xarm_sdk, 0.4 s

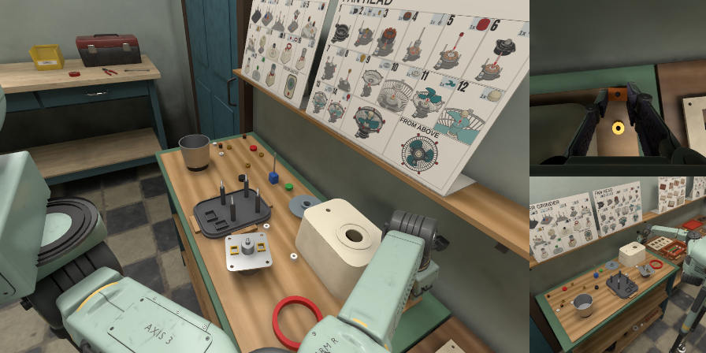R 864 -216 47, 43 -5 -90, -11 -99 0, 29. Base. Camera 364 -359 615, 40 71 -58, 88 -48 3
arm.set_servo_cartesian([863.9, -215.6, 47.4, -180.0, -25.9, -6.0])
arm.set_gripper_position(206)
base.move(0.0, 0.0, 0.0)

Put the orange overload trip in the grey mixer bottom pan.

arm.set_servo_cartesian([817.3, -210.2, 92.4, -181.4, -25.0, 0.9])
arm.set_gripper_position(141)
base.move(-0.2, 0.2, 0.0)
